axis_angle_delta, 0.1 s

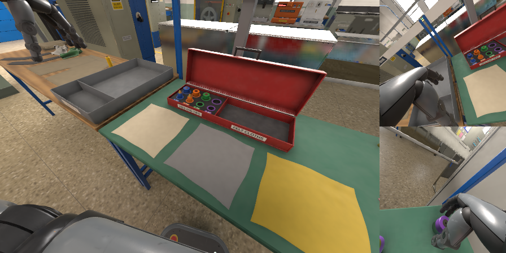R 568 -763 31, -1 1 -100, 46 -89 -1, 57, tips 17 10 124, 27 84 125, 6 84 125, -13 40 67. L 412 445 322, 0 0 -100, -100 0 0, 96, tips 17 13 122, 29 -106 123, 6 -107 125, -18 -107 121. Base. Head 14 46. Camera 128 20 418, 68 17 -72, 25 -97 0

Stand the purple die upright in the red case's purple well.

right position: 0.0 0.0 0.0; gripper: 5.0; thumb: 0.0 0.7 0.0; index: 0.0 -0.5 0.0; middle: 0.0 -0.6 0.0; ring: 0.0 0.0 0.0
left position: 0.0 0.0 0.0
base: 0.0 0.0 0.0
